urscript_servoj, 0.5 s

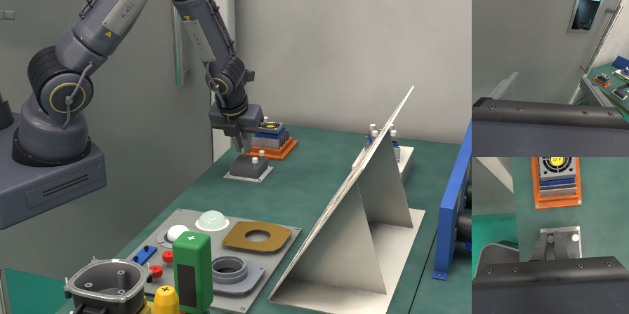R joints 23 29 -8 117 43 10 86, 445 -339 855, 41 15 -90, 34 -94 0, 12. L joints 45 -34 -36 150 60 71 49, 252 287 1118, 94 -29 -19, -27 -96 9, 110. Torso joints 530. Base. Camera -811 -1453 1532, 68 62 -39, 66 -75 -2
servoj([0.4042, 0.5143, -0.1414, 2.0420, 0.7442, 0.1807, 1.4984]) # right
rq_move(228) # right
servoj([0.7774, -0.5887, -0.6360, 2.6157, 1.0404, 1.2358, 0.8566]) # left
rq_move(0) # left
set_torso([0.530])
set_base([0.000, 0.000, 0.0000])

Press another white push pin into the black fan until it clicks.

servoj([0.0523, 0.4424, -0.4577, 1.9447, 0.5756, 0.3846, 1.7984]) # right
rq_move(255) # right
servoj([0.7772, -0.5887, -0.6339, 2.6159, 1.0419, 1.2343, 0.8571]) # left
set_base([0.000, 0.000, 0.0003])
